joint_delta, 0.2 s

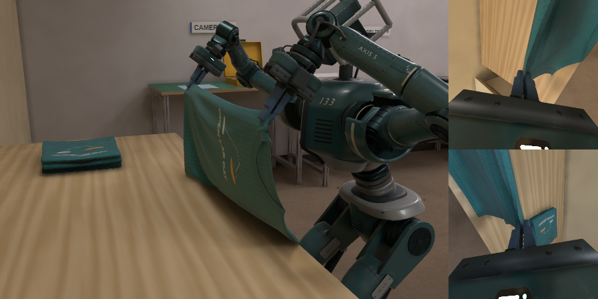R joints 137 75 -92 121 -83 96 -44, 402 -320 1103, 60 0 -80, 80 0 60, 4. L joints 138 72 -94 119 97 -95 -43, 408 313 1103, 58 -1 -81, -81 0 -58, 4. Torso joints 262. Base. Camera 784 1180 1269, -30 -92 -24, -95 31 -1

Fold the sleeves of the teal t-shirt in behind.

R464490484486474467494498 L464490485488472530492497 B500500500
